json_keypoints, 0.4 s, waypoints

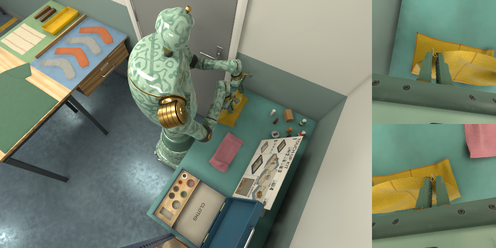R 368 -10 119, 34 -22 -91, -54 -84 1, 9. L 452 135 120, 34 -23 -91, -54 -84 1, 9. Base. Camera 125 -658 1288, -4 44 -90, 100 -3 -6
{"right": {"points": [327.1, 17.0, 228.9, 375.6, 2.9, 119.1, 359.9, -21.9, 119.2]}, "left": {"points": [411.2, 163.4, 228.9, 444.2, 123.1, 119.8, 460.1, 147.6, 119.5]}, "base": [0.0, 0.0, 0.000]}

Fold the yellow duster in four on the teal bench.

{"right": {"points": [294.9, 38.4, 238.7, 352.7, 14.3, 135.6, 339.4, -6.6, 136.0]}, "left": {"points": [378.8, 184.0, 238.7, 423.5, 138.6, 136.3, 437.0, 159.3, 135.9]}}
